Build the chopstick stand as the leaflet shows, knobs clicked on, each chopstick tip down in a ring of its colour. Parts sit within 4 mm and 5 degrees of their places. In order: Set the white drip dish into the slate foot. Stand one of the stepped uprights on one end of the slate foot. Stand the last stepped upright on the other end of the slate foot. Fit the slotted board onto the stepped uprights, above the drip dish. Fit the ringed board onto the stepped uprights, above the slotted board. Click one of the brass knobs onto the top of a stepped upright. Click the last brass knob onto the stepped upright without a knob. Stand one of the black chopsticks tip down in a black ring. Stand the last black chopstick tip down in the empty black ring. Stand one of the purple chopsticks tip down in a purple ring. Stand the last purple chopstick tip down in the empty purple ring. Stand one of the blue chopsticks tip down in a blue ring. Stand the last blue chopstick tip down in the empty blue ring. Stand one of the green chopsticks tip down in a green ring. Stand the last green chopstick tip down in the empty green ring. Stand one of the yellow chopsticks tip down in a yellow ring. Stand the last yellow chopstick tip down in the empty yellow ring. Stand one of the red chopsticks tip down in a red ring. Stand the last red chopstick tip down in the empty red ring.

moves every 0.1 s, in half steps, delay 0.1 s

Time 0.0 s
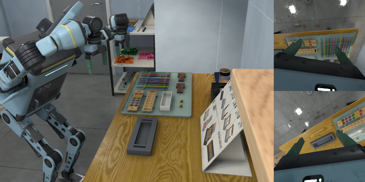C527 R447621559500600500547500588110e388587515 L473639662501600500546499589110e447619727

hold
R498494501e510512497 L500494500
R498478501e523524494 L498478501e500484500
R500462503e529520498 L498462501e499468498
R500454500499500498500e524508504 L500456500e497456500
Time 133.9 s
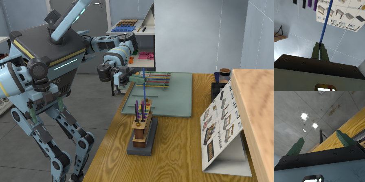C527 R401647493500600500571500570110e331612467 L504623521586499448552499586005e484608620

L500500500
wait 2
L500502500
L500506500
L500508500
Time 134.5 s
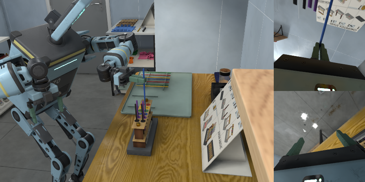C527 R401647493500600500571500570110e331612467 L504624521586500449551499586005e484608620

L500510500
L500518500
L501526502
L501538502e502516499
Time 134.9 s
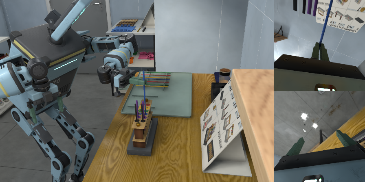C527 R401647493500600500571500570110e331612467 L504626521586500449551499586005e484610620

L500548500e499522493
L499554498e498524491
L500554500
L500548500
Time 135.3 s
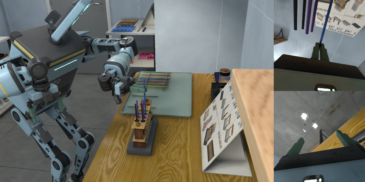C527 R401647493500600500571500570110e331612467 L504636521586500449551499586005e484614619

L500548500
L500548500
L501556502e495528491
L501556502
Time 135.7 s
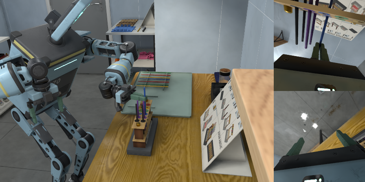C527 R401647493500600500571500570110e331612467 L504648521586500448552500586005e484621618

L502550499
L500540500
L500528500
L500514500
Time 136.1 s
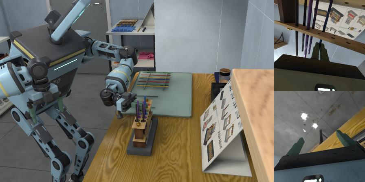C527 R401647493500600500571500570110e331612467 L504658521586500448552500586005e483627616

hold
hold
hold
hold
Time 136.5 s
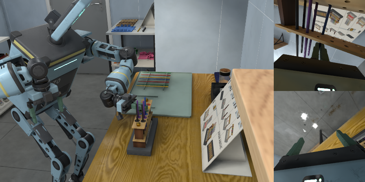C527 R401647493500600500571500570110e331612467 L504659521586500448552500586005e482628616

hold
L500500500500500500512
hold
hold
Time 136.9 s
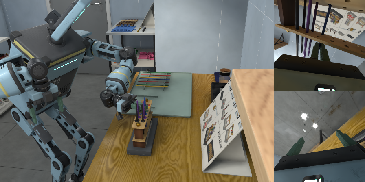C527 R401647493500600500571500570110e331612467 L504659521586500448552500586015e482628616

hold
L497500502
L485500510e501494502
L473500524501500502500e505492506
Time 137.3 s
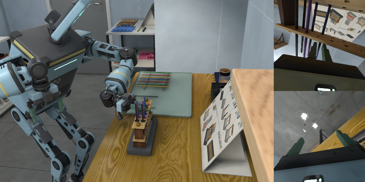C527 R401647493500600500571500570110e331612467 L503659521586500448552500586017e482628616

L472496551503498507500e517484527
L482492576505496516500
L505486593510494525500
L524486601512494531500e536468597
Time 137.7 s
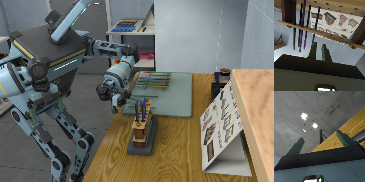C527 R401647493500600500571500570110e331612467 L498658534586509450550501586017e486625622

L532486605512494531500e531464606
L532486605512494531500e524464614
L534488606512494534500e515468618
L534492606512492534500e507472617
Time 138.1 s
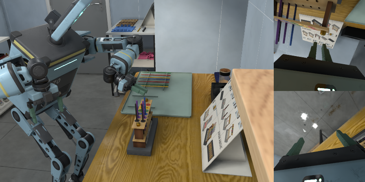C527 R401647493500600500571500570110e331612467 L505655556583533455546504589017e493618645

L532498607513492533500e497476615
L532506607515494534500e488482617
L531512606513494536500e481488610
Re500500500 L530522604512492534500e476496604
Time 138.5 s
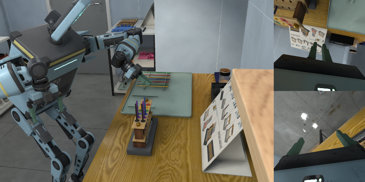C527 R401647493500600500571500570110e331612467 L512655579574557464540506591017e492613670

L528530603512494531500e472504597
L527536601512494531500e468510592
L526536602511494530500e465510584
L524536604511494527500e463510578
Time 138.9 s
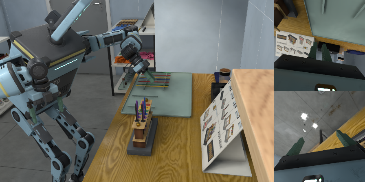C527 R401647493500600500571500570110e331612467 L518661599561574472535507593017e486614692

L523534602510496525500e461512570
L523536602510496525500e460512565
L521536603509494524500e459512558
L521534603507494522500
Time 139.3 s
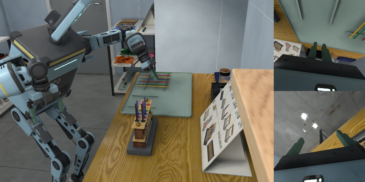C527 R401647493500600500571500570110e331612467 L523669624545587481530506595017e477616707

L520534602509496521500
L520534602509496521500
L518534603509496521500
L519534600509496521500
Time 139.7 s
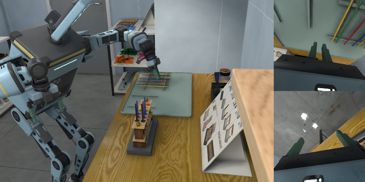C527 R401647493500600500571500570110e331612467 L528677647531594488526504597017e468619717

L520536602509496521500
L520538602509496521497
L520540599509496521500
L519540597508496519500
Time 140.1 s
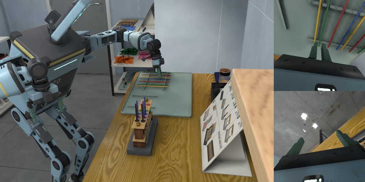C527 R401647493500600500571500570110e331612467 L532685669516599495522502597014e464621721

L517538589507496518500
L516534577507496515500
L512524557506496511500
L507516535503498507500
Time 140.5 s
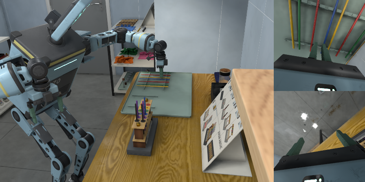C527 R401647493500600500571500570110e331612467 L535693687503600500519499598014e465622720

L504508517
L501502504
hold
hold
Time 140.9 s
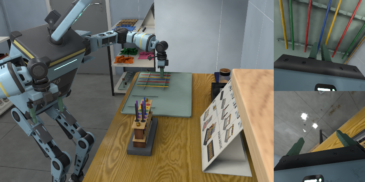C527 R401647493500600500571500570110e331612467 L536694690500600501519499598014e466623719

L500510500
L500522500
L500528500e507498497
L500526500
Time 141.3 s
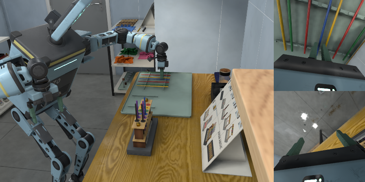C527 R401647493500600500571500570110e331612467 L536697690500600501519499598014e466623719

L502518499
L500514500
hold
hold
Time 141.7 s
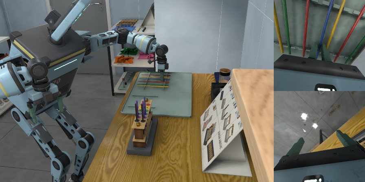C527 R401647493500600500571500570110e331612467 L536701690500600501519499598014e467623718

hold
L500500500500500500485
hold
hold
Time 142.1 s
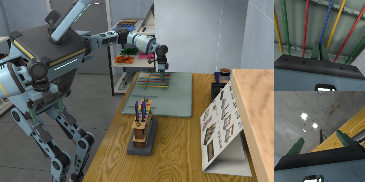C527 R401647493500600500571500570110e331612467 L536701691500600501519499598006e467623718

hold
L500492500
L500476500
L497456490499500498500
L492438471499500496500
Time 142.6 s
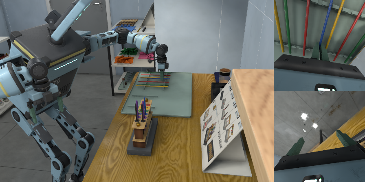C527 R401647493500600500571500570110e331612467 L536699690500600501519499598005e467623719

L488434446498502491500
L482444423494504487500
L476454406493504485500
L477458401493504482500
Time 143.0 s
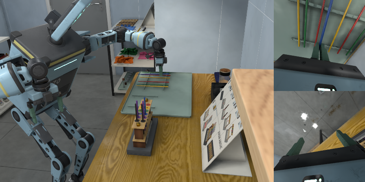C527 R401647493500600500571500570110e331612467 L533686679507600499520500598005e464621721

L477460401493504482500
L476460399492504483500
Re498500501 L476460399492504483500e521486481
L477460401493504482500e526484474
